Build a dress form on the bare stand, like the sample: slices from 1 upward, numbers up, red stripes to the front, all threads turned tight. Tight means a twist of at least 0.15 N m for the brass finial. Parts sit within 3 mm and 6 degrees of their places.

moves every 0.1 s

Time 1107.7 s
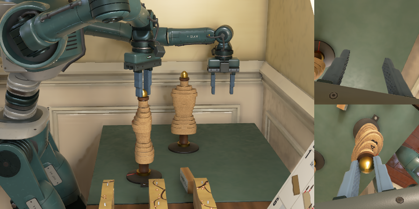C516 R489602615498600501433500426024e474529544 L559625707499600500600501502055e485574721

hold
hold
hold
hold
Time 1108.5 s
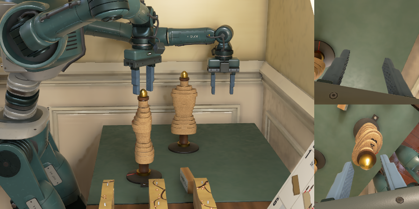C516 R489599615499600501432500426046e473528544 L559625707499600500600501502055e485574721

R511474487
R521475473
R530478460e479503477
R533484451e478507476
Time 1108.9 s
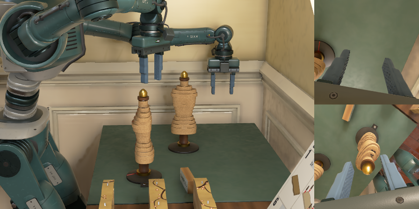C516 R495590607498600501433500426046e466528537 L559625707499600500600501502055e485574721

R533489448e480509479
R532491448
R531491452499500499500
R524492462
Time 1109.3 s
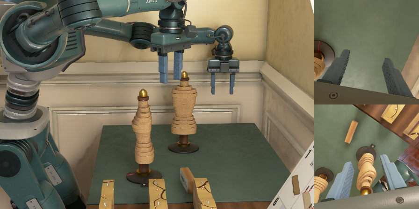C516 R510584584499600502433501426046e459532529 L559625707499600500600501502055e485574721

R517494475
R509497488
R503499496
hold
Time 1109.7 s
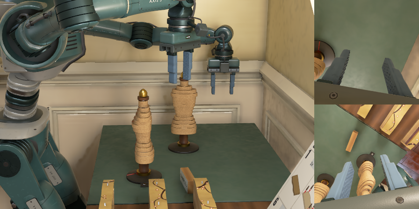C516 R515583577499600502433500426046e458533528 L559625707499600500600501502055e485574721

hold
hold
hold
hold
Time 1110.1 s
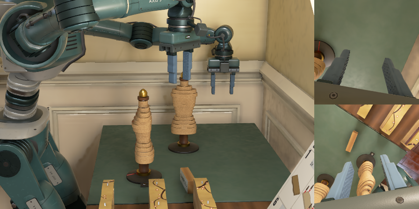C516 R515583577499600501433500426046e458533528 L559625707499600500600501502055e485574721

hold
hold
hold
hold
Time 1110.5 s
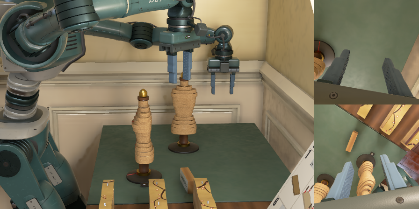C516 R515583577499600501433500426046e458533528 L559625707499600500600501502055e485574721

done
